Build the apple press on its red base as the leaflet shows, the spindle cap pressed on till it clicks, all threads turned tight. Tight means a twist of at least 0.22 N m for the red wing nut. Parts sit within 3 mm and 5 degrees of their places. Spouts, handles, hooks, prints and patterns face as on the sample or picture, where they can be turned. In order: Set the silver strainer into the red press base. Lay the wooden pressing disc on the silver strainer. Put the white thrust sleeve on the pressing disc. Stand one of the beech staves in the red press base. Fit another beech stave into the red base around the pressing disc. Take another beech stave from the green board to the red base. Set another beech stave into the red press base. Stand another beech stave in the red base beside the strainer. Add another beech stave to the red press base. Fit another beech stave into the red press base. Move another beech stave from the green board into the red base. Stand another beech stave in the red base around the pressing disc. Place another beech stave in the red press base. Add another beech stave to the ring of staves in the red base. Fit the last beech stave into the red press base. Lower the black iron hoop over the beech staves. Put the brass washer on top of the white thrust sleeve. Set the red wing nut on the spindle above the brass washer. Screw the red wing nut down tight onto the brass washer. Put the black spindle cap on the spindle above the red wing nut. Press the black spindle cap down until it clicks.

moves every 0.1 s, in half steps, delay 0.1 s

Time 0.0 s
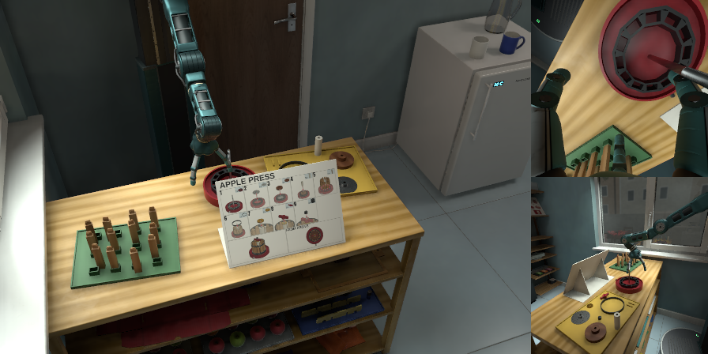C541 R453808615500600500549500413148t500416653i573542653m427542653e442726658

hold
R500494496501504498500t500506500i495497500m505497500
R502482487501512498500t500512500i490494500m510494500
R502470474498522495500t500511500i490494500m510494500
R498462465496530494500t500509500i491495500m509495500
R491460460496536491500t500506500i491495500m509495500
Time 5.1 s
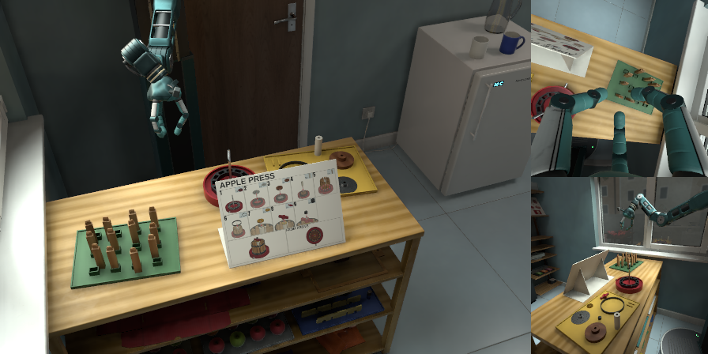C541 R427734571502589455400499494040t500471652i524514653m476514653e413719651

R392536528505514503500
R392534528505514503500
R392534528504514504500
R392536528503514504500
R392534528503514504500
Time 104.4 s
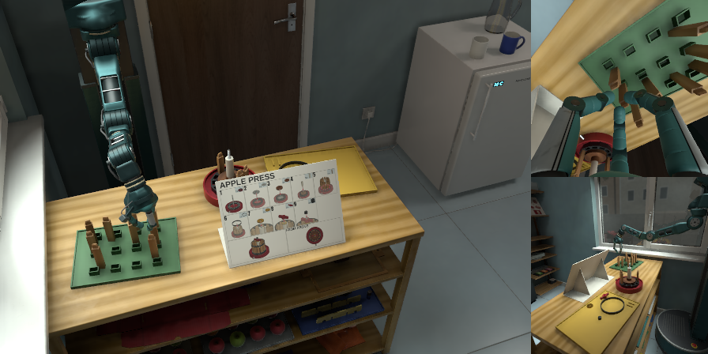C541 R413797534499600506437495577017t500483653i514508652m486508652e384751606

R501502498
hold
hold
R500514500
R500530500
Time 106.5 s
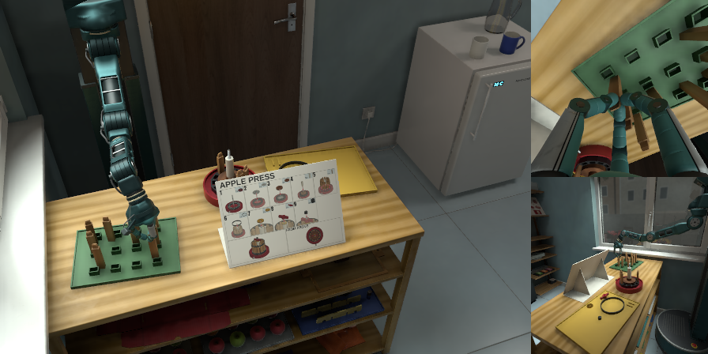C541 R413809534499600505437495577006t500489653i509505652m489506653e383754608

R500482500t500503499
R500484500
hold
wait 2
R500498500
R500488500e500490500
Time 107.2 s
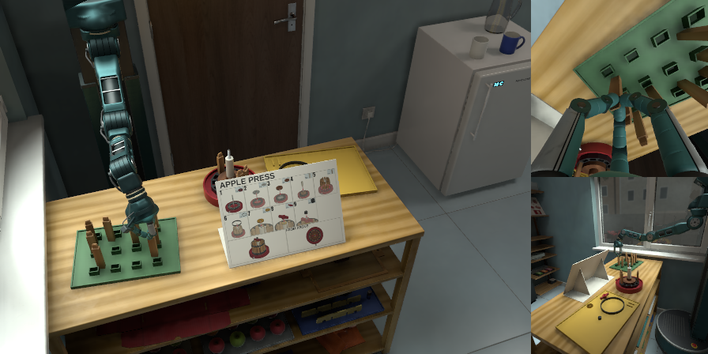C541 R413807534499600505437495577004t500490653i508504651m489506653e383754608

R500474500e500476500
R500460500e500464500
R500452500e500460500
R500454500e500462500
R500462500e500464500
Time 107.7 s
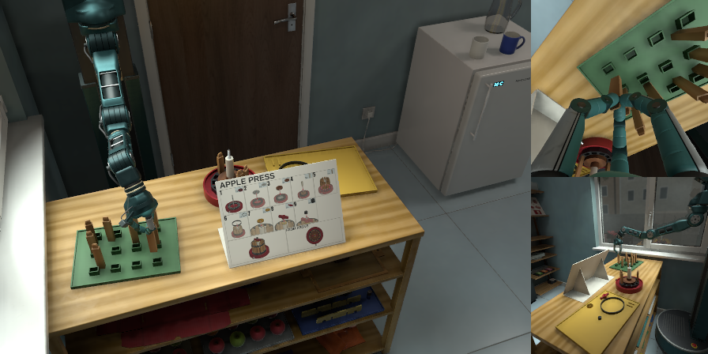C541 R413798534499600505437496577004t500490653i508504651m489506653e383746607

R499468502e499466502
R500464500e499462502
R500462500e499462502
R500462500e500462500
R499462502e499464502
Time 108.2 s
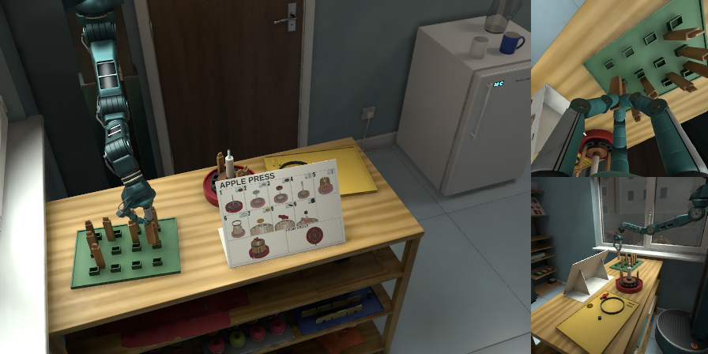C541 R413788534499600505437496577004t500490653i508504651m489506653e383736607

R500460500e499460502
R500460500e500460500
R500460500e500460500
R500460500e500462500
R500466500e499464502
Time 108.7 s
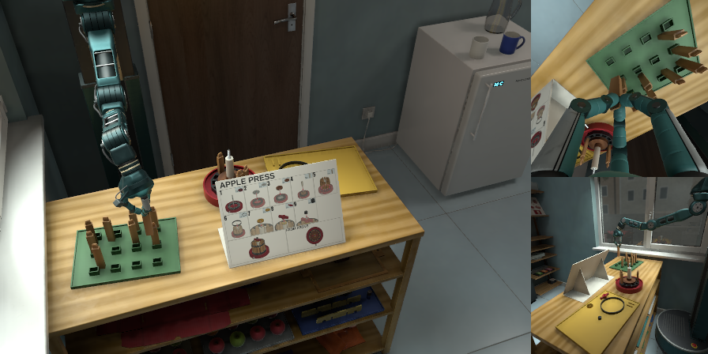C541 R413777534499600505437495577004t500490653i508504651m489506653e383726607

R500464500e499464502
R500464500e499462502
R500462500e500462500
R500464500e499462502
R500470500e499464502
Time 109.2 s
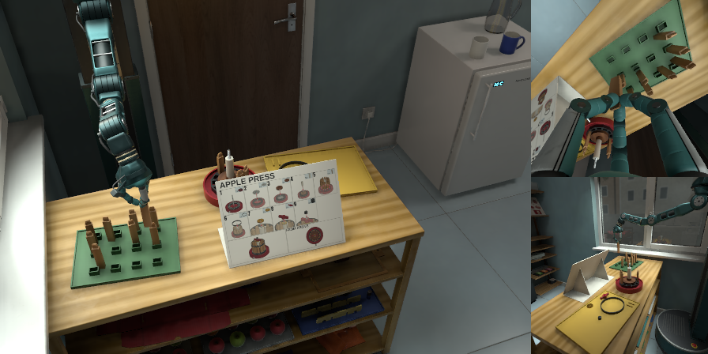C541 R413769534499600505437495577004t500490653i508504651m489506653e383717607

R500480500e499472502
Re499486502
hold
R500500500
hold
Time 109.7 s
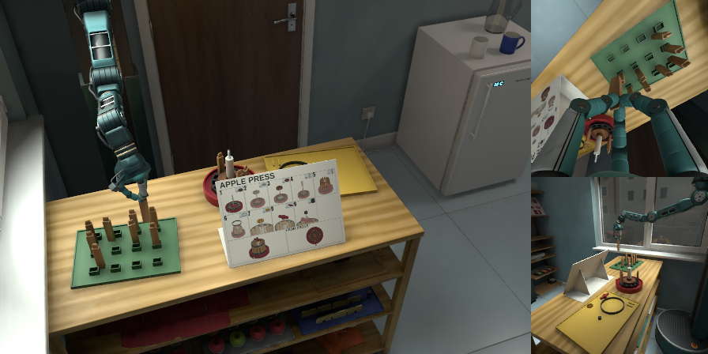C541 R413766534499600505437495577004t500490653i508504651m489506653e383713607

hold
R509504518500496500500
R520510539500488500500
R536518566500480500500
R546522582500474500500
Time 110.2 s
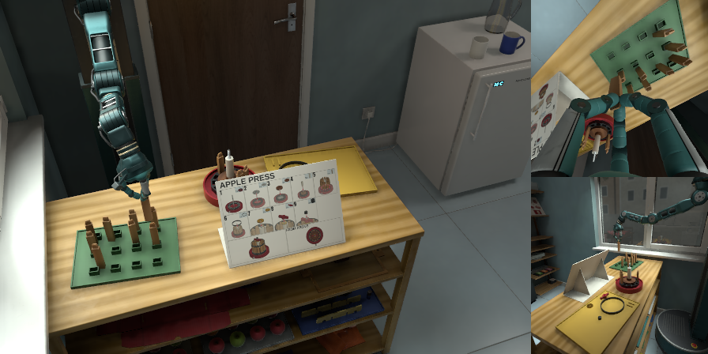C541 R415767539499600505433496574004t500490653i508504651m489506653e384722612

R552526596500470500500
R552526600500468500500
R551528602502466501500
R549528603502464501500
R549528603503464499500m504499498
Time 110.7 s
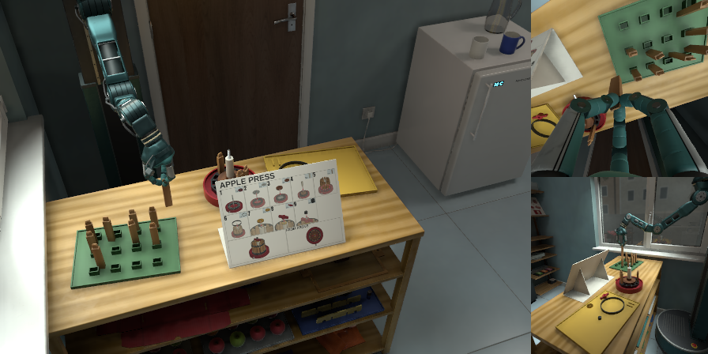C541 R428774563497600504415496552004t500490653i508504651m489506653e388741628

R549528603503464499500m505499498
R549528603503464499500m505499498
R547530602500464500500m505499498
R547532602500464500500m505499498
R547534602502466501500m505499498
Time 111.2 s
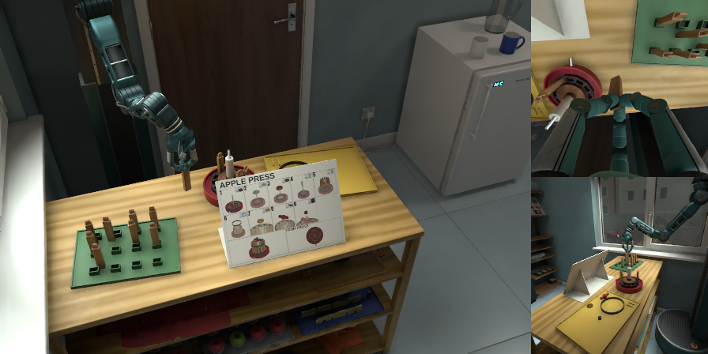C541 R440782590496600503403496523004t500490653i508504651m489506653e390751643

R548534600503466499500m505499498
R549536599503468499500m505499498
R550538592500470500500m505499498
R547538584500474500500m505499498
R535536563500482500500m505499498
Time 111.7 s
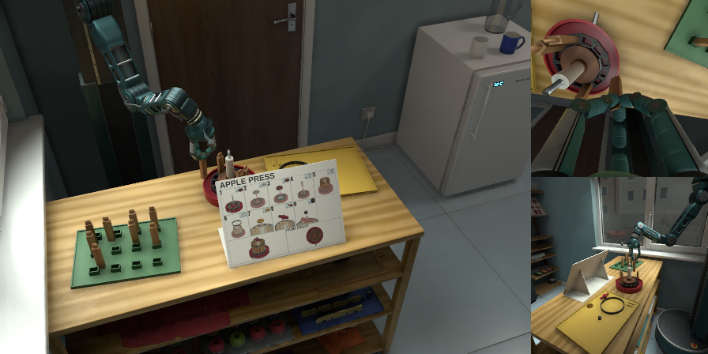C541 R452791615495600501400495494004t500490653i508504651m489506653e392756656

R520530539501490498500m505499498
R510518516501496498500m505499498
Rm505499498
Rm505499498
Rm505499498
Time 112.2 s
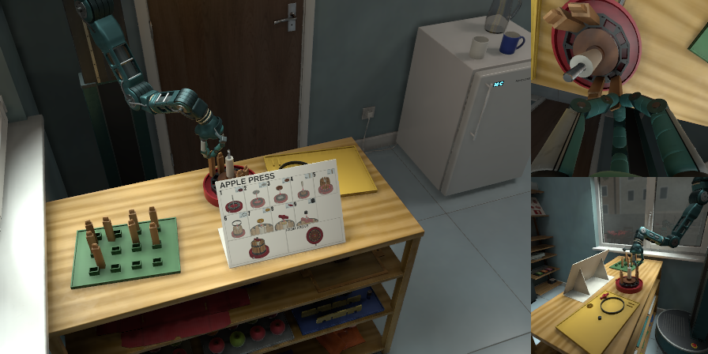C541 R456796622495600501401496487004t500490653i508504651m489506653e392757659

R500500500500498500500m505499498
R505502503500494500500m505499498
R509506505503490499500m505499498
R512508504503490499500m505499498
R511510501501490498500m505499498
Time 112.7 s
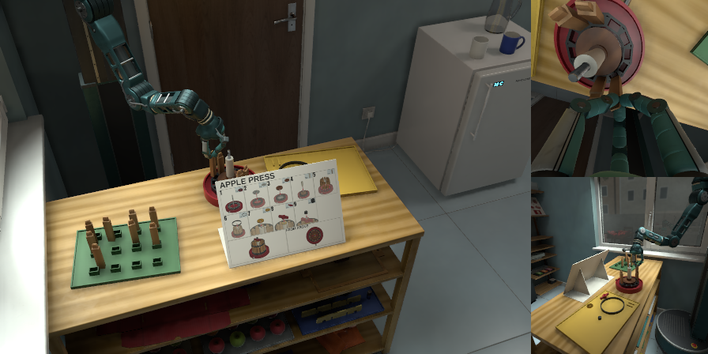C541 R457797623496600502402496482004t500490653i508504651m489506653e393757658

R508510502m505499498
R502510501m505499498
R499510502m505499498
R498510499m505499498
R500508500m505499498
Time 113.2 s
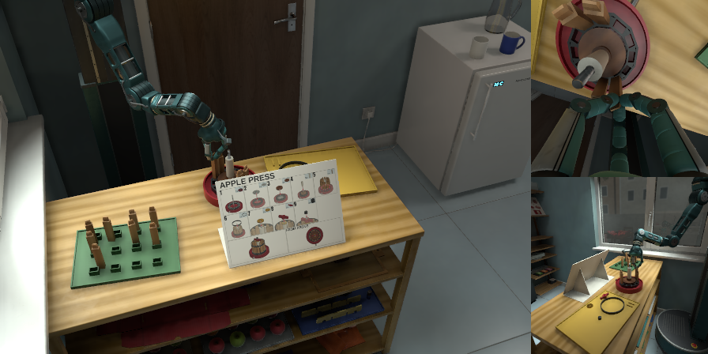C541 R458800623496600502402497479004t500490653i508504651m489506653e393757658

Rm505499498
Rm505499498
Rm505499498
Rm505499498
R497514501m505499498
R497524501m505499498
R497532501500498500500m505499498
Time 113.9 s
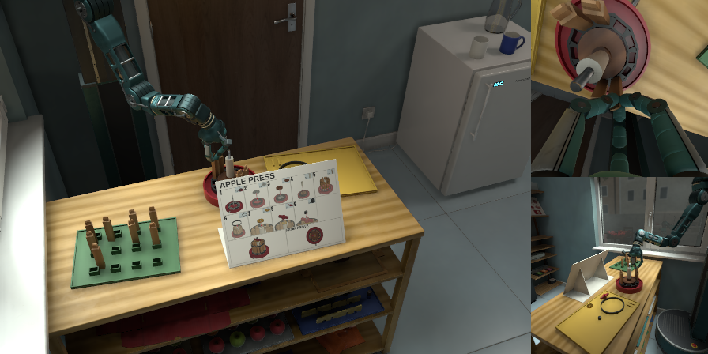C541 R458801623497600502402497479004t500490652i508504651m489506653e392757658

R498532499m505499498
R498526499500500500500m505499498
R500516500m505499498
hold
hold
R499506502t500501499i501500500m503498499
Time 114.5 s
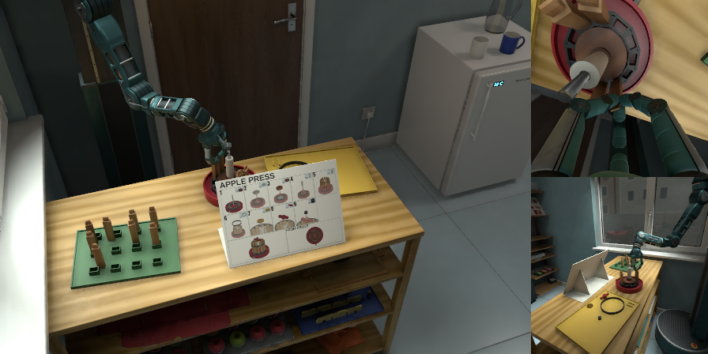C541 R458804623498600502402498479004t500490652i508504651m489506652e392757659

R499498502t500498500i503502501m500500499
Rt500495500i506503501m497501500
R500498500t500494500i506503501m496502500
hold
hold
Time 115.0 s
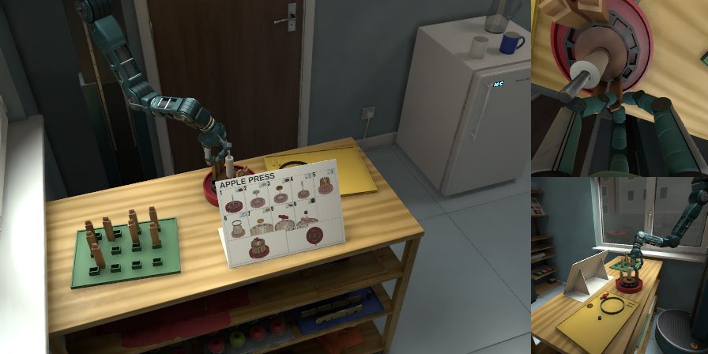C541 R458804623497600502402497479015t500484652i513508652m486508652e392757659

hold
hold
R501482498
R495464497500502500500
R471452483497510501500
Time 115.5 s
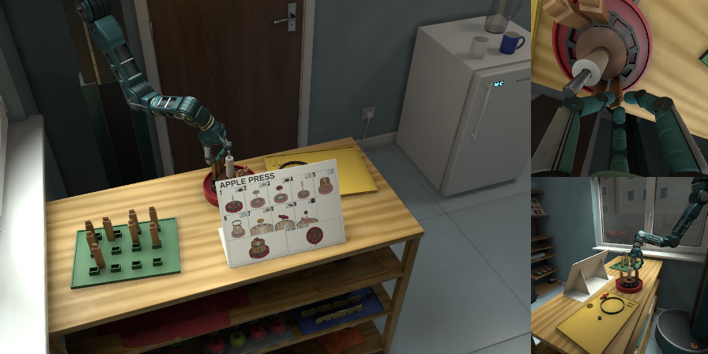C541 R458800623497600502402497479017t500483652i514508652m485508652e392757659

R441456466496520503500
R421462453496528504500
R411472446496534504500
R408478442496536504500
R409484440495536506500
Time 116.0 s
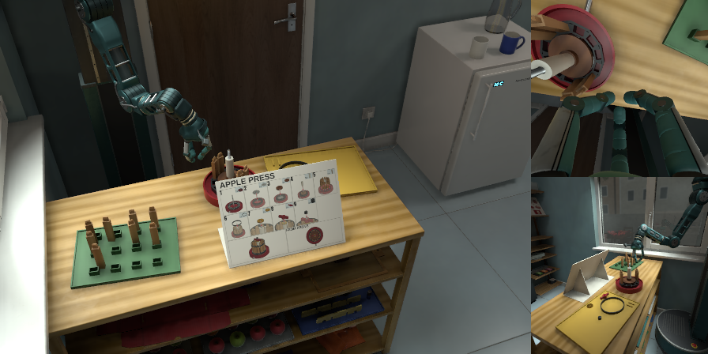C541 R439791611495600499400495504017t500483652i514508652m485508652e384760657

R412488440495536506500
R414492436495536506500
R412496435496536504500
R414498432496536504500
R414502432496536504500
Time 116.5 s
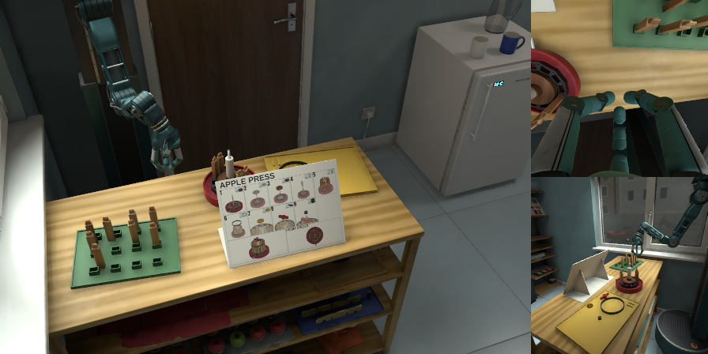C541 R416789595491600498407492536017t500483652i514508652m485508652e377760654

R417504429496536504500
R417506429497536505500
R420508428497536505500
R419510425497536505500
R421512426497536505500
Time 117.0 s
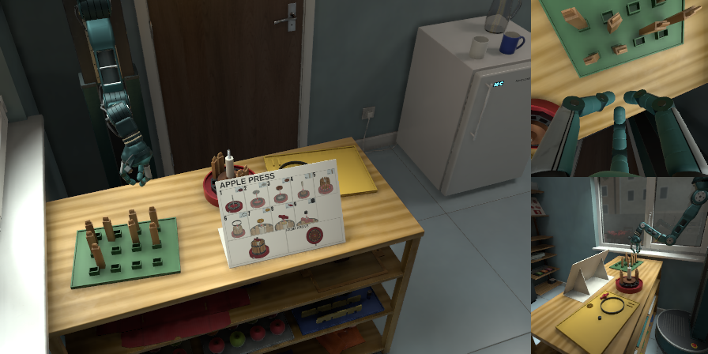C541 R395791576486599500423490563017t500483652i514508652m485508652e372758646

R421514426499536506500
R423514427500534504500
R424514428500532504500
R432516434498530504500
R450518452498522504500
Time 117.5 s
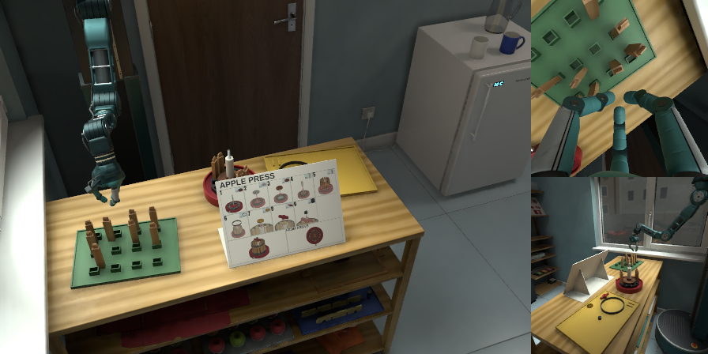C541 R376795557483598505446487583017t500483652i514508652m485508652e367751633

R470518471499514502500
R488512487
hold
R502500501
hold
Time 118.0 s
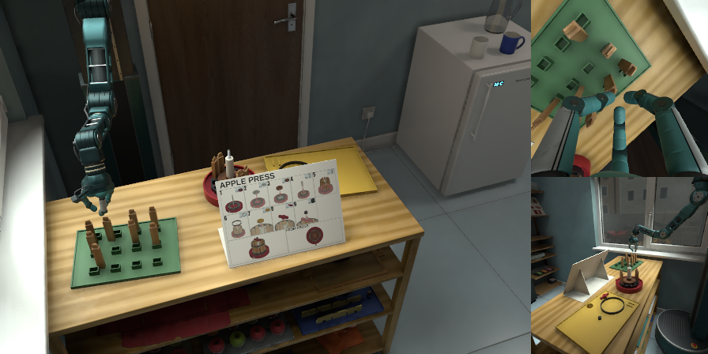C541 R372798554483598506452486586017t500483652i514508652m485508652e366748630

R500502500
R500514500
R499528502
R501538503500498500500
R499540502
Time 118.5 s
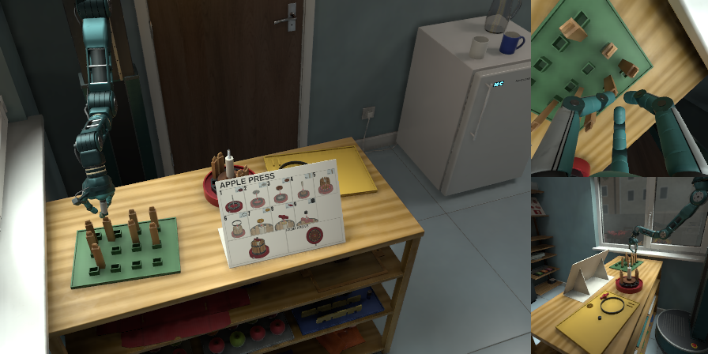C541 R372802554483598506451487586017t500483652i514508652m485508652e366749631

R499538502
R499532502
R500520500
hold
hold
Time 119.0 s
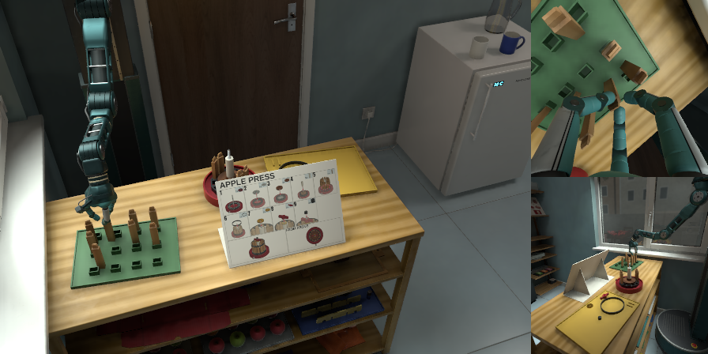C541 R372809554483598506451486586017t500483652i514508652m485508652e366749632

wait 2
Rt500502500i498499500m502499500
Rt500504500i496498500m504498500
hold
Rt500504500i496498500m504498500
Rt500501500i497498499m503498499
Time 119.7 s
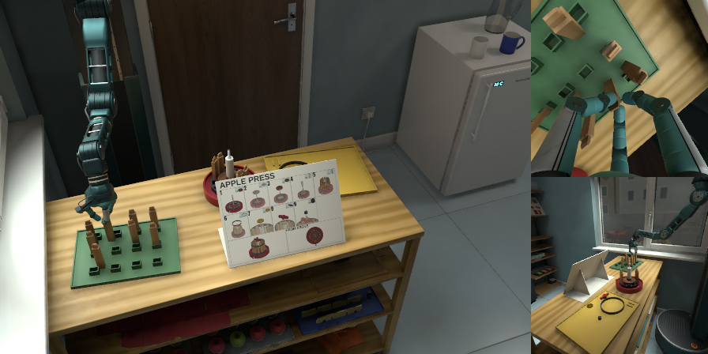C541 R372809554483598505451487586008t500488652i511506652m489506652e366749632

Rt500502500
R500496500t500502499i498499498m503498498
R500480500i498499499
R503462504500498500500
R517452520500486500500
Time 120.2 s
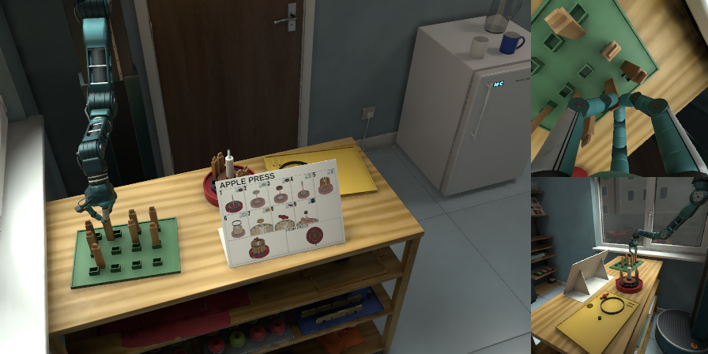C541 R372806554483598505451487586005t500488652i508504651m490506652e366750632

R531452536500472500500
R541458548500464500500
R546462550500462500500
R550468552502460501500
R551472550502460501500
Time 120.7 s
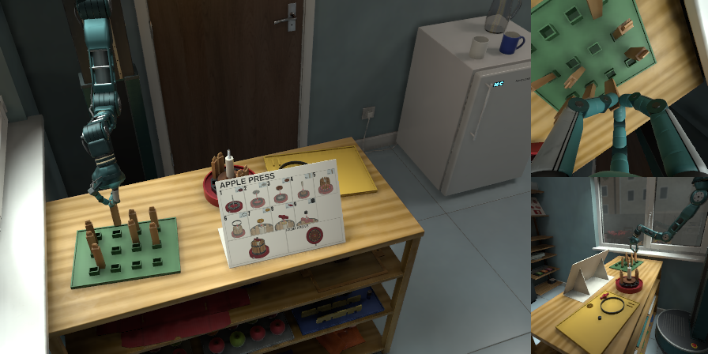C541 R381795564482598499430487570004t500488652i507504651m490506652e368755640

R552476549503460499500
R553478550501462498500
R555480550500462500500
R557484551502462501500
R561486549502460501500
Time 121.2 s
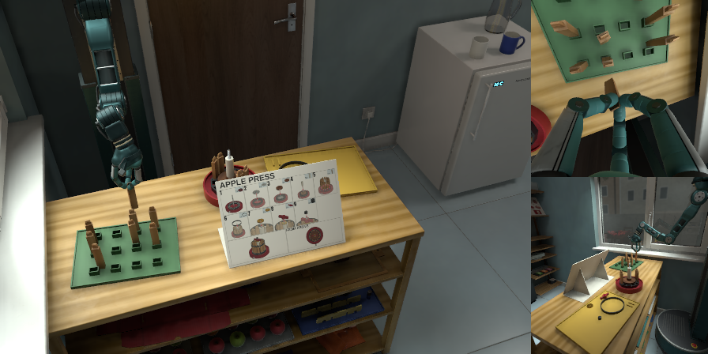C541 R394789577483598493410487542004t500488652i507504651m490506652e372758646

R563488548503460499500
R566492547501462498500
R568494548500462500500
R570498547500462500500
R572500548502460501500
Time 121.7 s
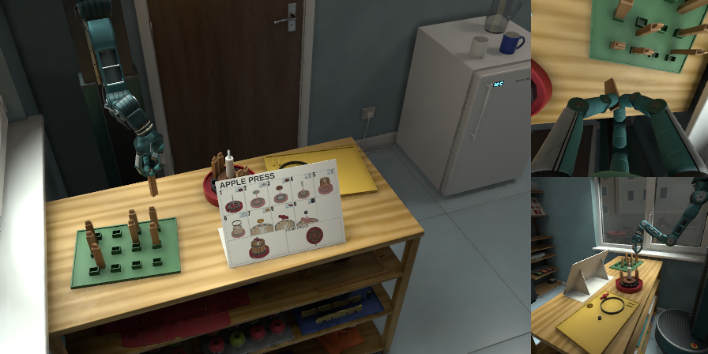C541 R411787589485598488401486508004t500488652i507504651m490506652e377759651

R575504547503460499500
R578506546501460498500
R580510545501462498500
R585510545500462500500
R587514544500462500500
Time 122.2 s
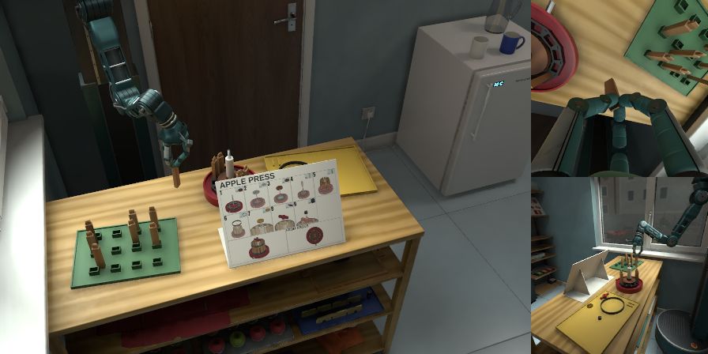C541 R431789601490598484405486474004t500488652i507504651m490506652e385758653

R590516543501460498500
R588520543501462498500
R581522539501466498500
R562524529500474500500
R540522518500482500500
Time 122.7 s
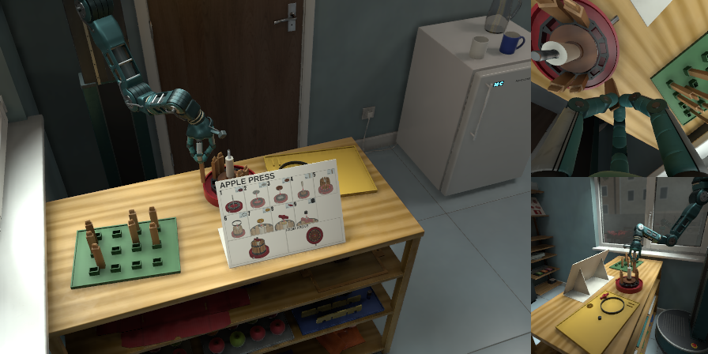C541 R453794612496598482418486444004t500488652i507504651m490506652e394755654

R519514507
hold
hold
hold
hold
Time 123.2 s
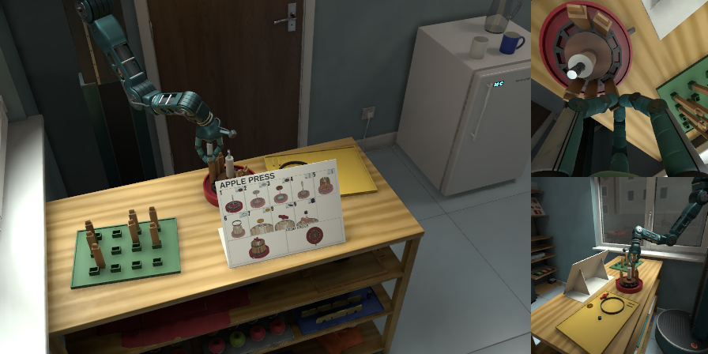C541 R456796614497598482421486440004t500488652i507504651m490506652e395754655

R506508505503498499500
R511514510504494500500
R509516509
R505512503
R502512501
